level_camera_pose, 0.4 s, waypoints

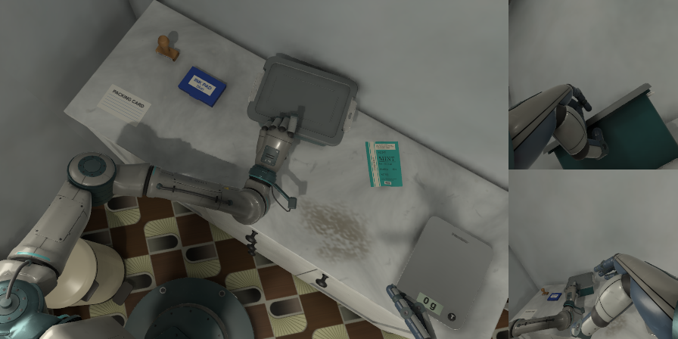R 160 603 -47, -59 54 59, 64 -13 76, 93, tips 15 -10 122, 21 103 119, 4 105 123, -13 105 119, -28 101 98. L 95 906 375, 39 49 78, -14 87 -48, 18, tips 17 -22 105, 17 -73 106, 6 -36 86, -9 -31 79, -18 -32 70. Camera 1010, 0 96 28, 100 0 0
R540651238441554559564487576093t500500500i500500500m500500500r500500500l500500500 L524727344539549578486587452018t500500500i500500500m500500500r500500500l500500500

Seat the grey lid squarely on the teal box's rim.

L524727344534547581487588454012t500495498i501506498r500500498l500500501
